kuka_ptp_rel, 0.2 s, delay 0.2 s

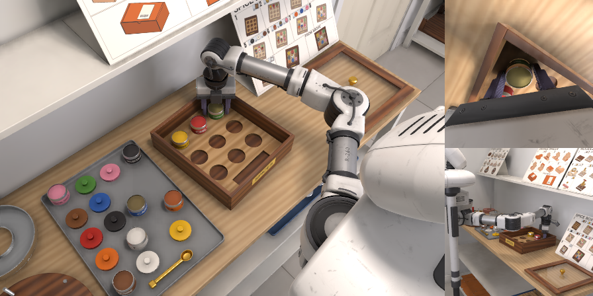R joints 67 92 -87 87 -88 93 -115, 763 -224 34, 0 1 -100, -71 -71 -1, 58. Torso joints 562. Base. Camera 205 351 967, 39 -42 -82, -73 -68 1

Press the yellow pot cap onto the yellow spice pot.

PTP_REL {A1 0.08, A2 1.29, A3 2.56, A4 1.34, A5 1.31, A6 2.53, A7 1.53}
